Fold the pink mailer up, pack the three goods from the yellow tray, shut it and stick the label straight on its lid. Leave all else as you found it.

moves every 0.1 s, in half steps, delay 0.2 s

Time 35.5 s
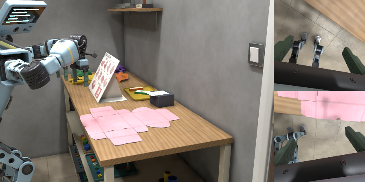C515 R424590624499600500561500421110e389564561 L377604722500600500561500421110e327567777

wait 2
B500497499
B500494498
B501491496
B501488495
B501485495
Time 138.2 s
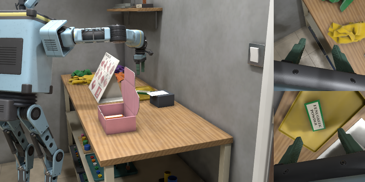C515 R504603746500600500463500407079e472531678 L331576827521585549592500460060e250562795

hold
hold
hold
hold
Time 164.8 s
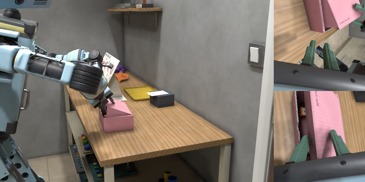C515 R461615601528571565580446525049e455550494 L444603656513571431475435429018e362572708

R459518496501506528533 L507478521549526483505
R461526495499504518500 L508474523551526482500
R472528497497500512500 L510474522552526484504
R485526500498498510500 L511476519554526483500
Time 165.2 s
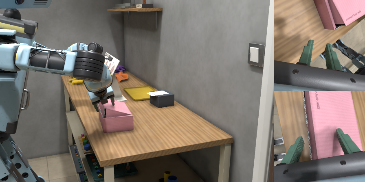C515 R455616601506579561594474524080e457544496 L444599662513590459454468417027e367567709

R494524501498500510500 L512476519553526481505
R496522500498500505500 L514474518551526482500
R497520499 L516474517552526484504
R497514499 L518476516554526483500
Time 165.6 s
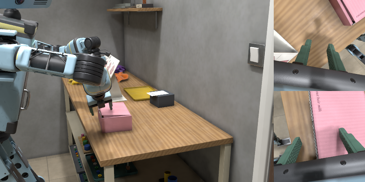C515 R452621600500580559595482524084e457546497 L446594666521598493437508423036e373562709

R499502498 L516480513544522485500
R500482496 L509488507525512491500
R504462489e502466488
R510448483e500454480
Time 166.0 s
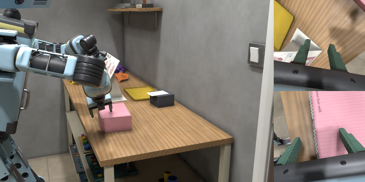C515 R452623600500580559595482524084e457548497 L450589669532592521428539442040e378559708

R512450477
R512450477
R512456482
R507476491
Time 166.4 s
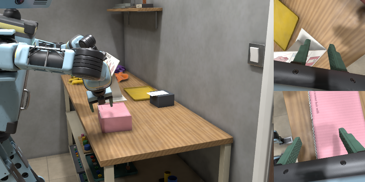C515 R453614597500581559595483524084e456540493 L450588670535590526427544447040e379559707

hold
hold
hold
hold
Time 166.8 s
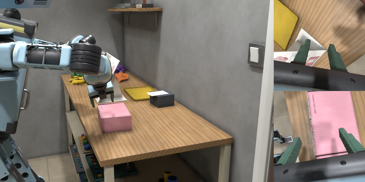C515 R455608594500581559595483524084e456536490 L450588670535590526427544447040e379559707

hold
L497500499
L496500500
hold
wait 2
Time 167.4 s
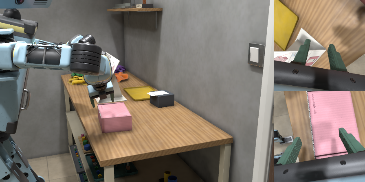C515 R455608594500581559595483524084e456536490 L450588670535590526427544447040e378559708

B500501494
B500504479
B501507461
B501509446
B502510439
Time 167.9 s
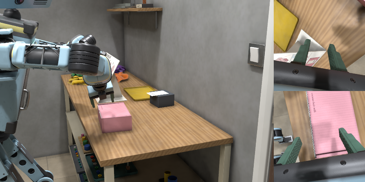C515 R455608593500581559596483523084e453536488 L451588669535590526427544448040e381559708

B502510437
B501509443
B500507455
B500505472
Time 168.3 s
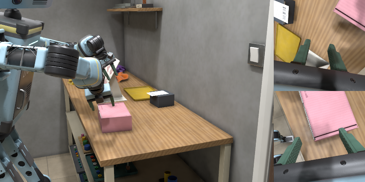C515 R457608578511581558598483505084e437536476 L467588653540590519418544462040e404559704

B500502489
R500500500
hold
hold
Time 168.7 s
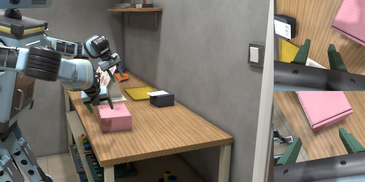C515 R456608571517581557598483496084e427536470 L473588644541590515415544470040e416559701

hold
hold
L533516527
L567530554500498500500
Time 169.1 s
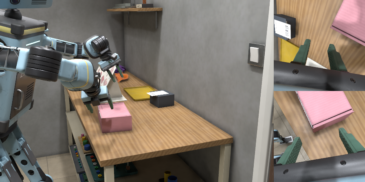C515 R456608571517581557598483496084e427536470 L473588645541590515415544470040e415559701

L581538567
L581536567500498500500
L581534567
L582534565499498498500
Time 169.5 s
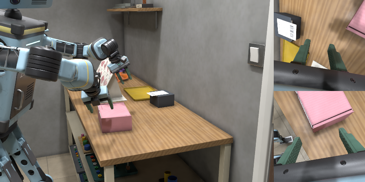C515 R456608571517581557598483496084e427536470 L486594655540590516415543469040e414559702

L583536566
L581536567501498497500
L581534565
L576532559499498498500
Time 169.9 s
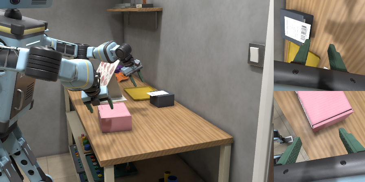C515 R456608571517581557598483496084e427536470 L504602670540590516416543467040e416560700

L547520538
L517506514
L503498501502500499500
hold
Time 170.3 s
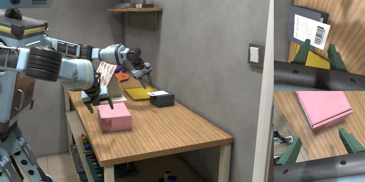C515 R456608571517581557598483496084e427536470 L516607680540590516416543466040e421561694

hold
L506532504
L512562508
L511564506
